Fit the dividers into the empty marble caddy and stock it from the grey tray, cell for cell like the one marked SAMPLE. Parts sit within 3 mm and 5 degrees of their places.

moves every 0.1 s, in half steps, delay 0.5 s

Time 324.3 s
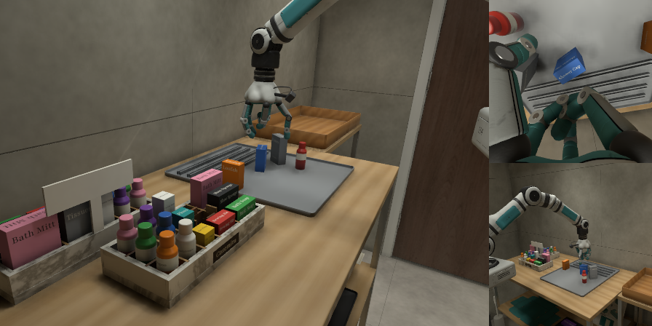C519 R516559488500600500401500516073t500424647i479507591m516523647r483523646l514504618e582444430

Rt500512500
R502498499t500511500
Rt500510500
Rt500509500
Rt500509500
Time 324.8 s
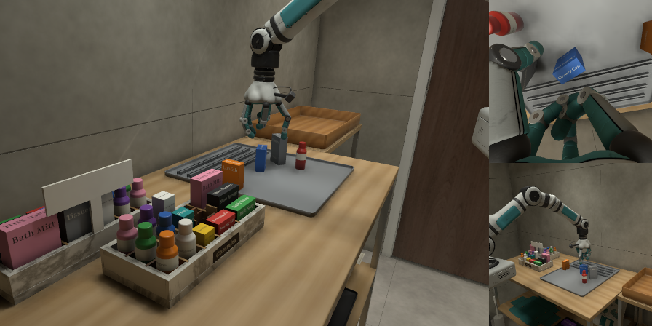C519 R516559488500600500401500516064t500438648i479507591m516523647r483523646l514504618e582444430

Rt500509500
Rt500509500
Rt500509499
Rt500509499
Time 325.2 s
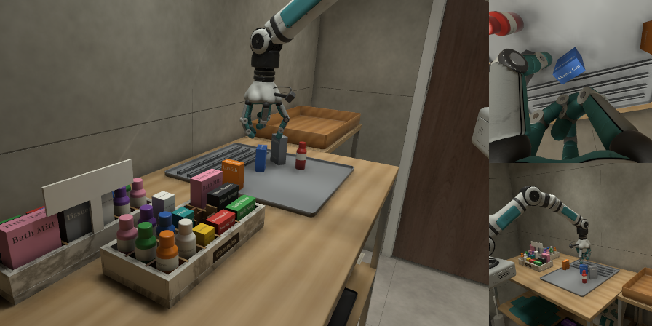C519 R516559488500600500401500516055t500451648i479507591m516523647r483523646l514504618e583444430

R502502499t500506499
R502512499
R503526497
R503536497
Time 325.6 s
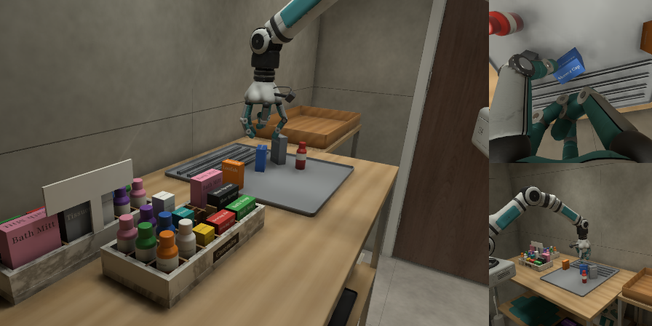C519 R516559488500600500401500516047t500462648i479507591m516523647r483523646l514504618e583444430

R502538499
R502532499
R502524500
R502512499
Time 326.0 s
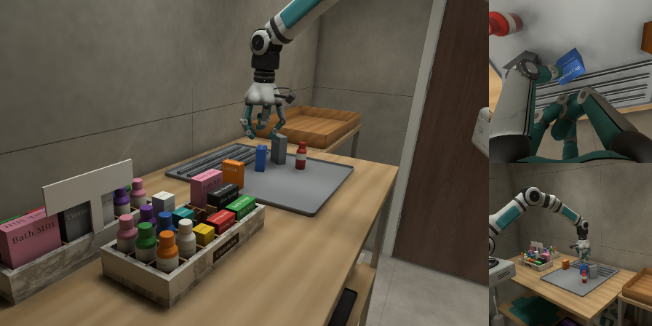C519 R516561488500600500401500516042t500469647i479507591m516523647r483523646l514504618e582446431

R502502499
hold
hold
Rt500506500m498497501r502497501
